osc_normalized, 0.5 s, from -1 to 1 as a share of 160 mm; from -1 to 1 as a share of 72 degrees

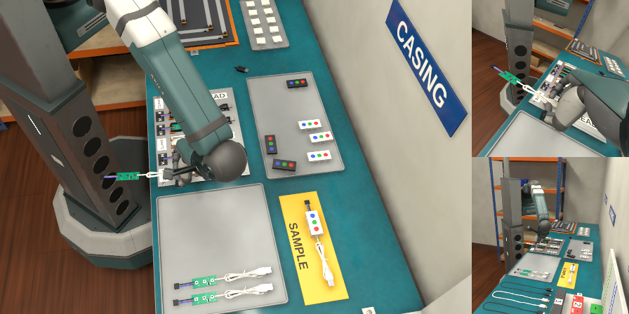R -104 -464 62, -31 27 -91, 70 71 -3, 4, tips 18 33 106, 18 60 108, 7 44 64. Base. Camera -431 -856 846, 46 33 -82, 57 -82 -1

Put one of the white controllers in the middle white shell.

[0.000, 0.000, 0.000, 0.000, 0.000, 0.000, 1.00, 0.000, 0.000, 0.000, 0.000, 0.000, 0.000, 0.000, 0.000, 0.000, 0.631, 0.032, 0.080]
